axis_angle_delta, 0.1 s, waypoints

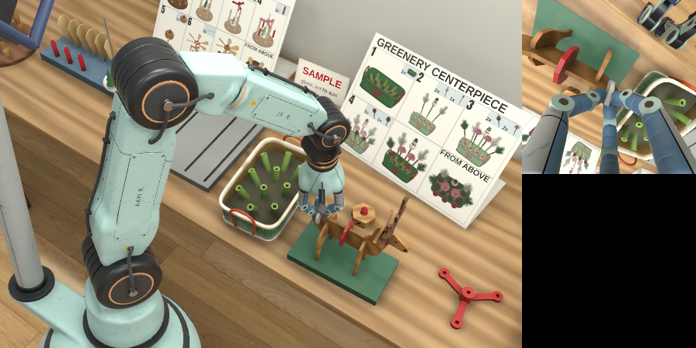R 326 -209 149, 0 -5 -100, 0 100 -5, 1, tips 0 -12 146, 5 5 145, -6 5 145. Base. Camera -354 -501 1161, 53 34 -78, 55 -84 0

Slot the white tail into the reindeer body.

position: 0.0 0.0 -0.4; rotation: 0.38 -0.90 -0.19 0.1; gripper: 0.5; thumb: 0.0 1.7 -1.0; index: -1.7 -1.1 -1.3; middle: 1.7 -1.1 -1.3
base: 0.0 0.0 0.0
